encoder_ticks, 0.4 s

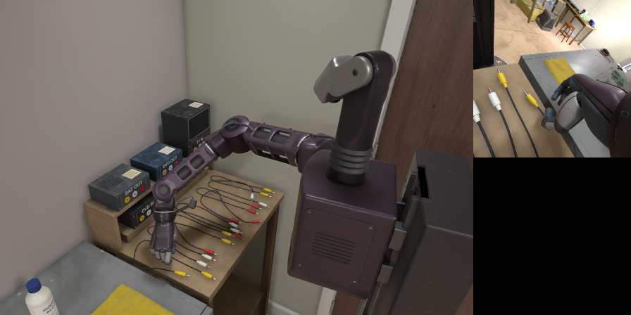R joints 85 27 -119 78 132 -49 -79, 467 -50 856, -5 -9 -99, -31 95 -7, 9, tips 15 24 90, 15 55 92, 5 36 63, -8 34 56, -18 33 50. Torso joints 706. Base. Camera 56 538 1619, 30 -80 -51, -93 -37 3
3011,2351,692,2930,3550,1491,1147,9,15,24,90,15,55,92,5,36,63,-8,34,56,-18,33,50,706,0,0,2048

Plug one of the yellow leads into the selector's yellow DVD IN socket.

2910,2309,761,2750,3639,1371,1213,9,15,24,90,15,55,91,5,36,63,-9,33,56,-18,33,50,707,0,0,2048
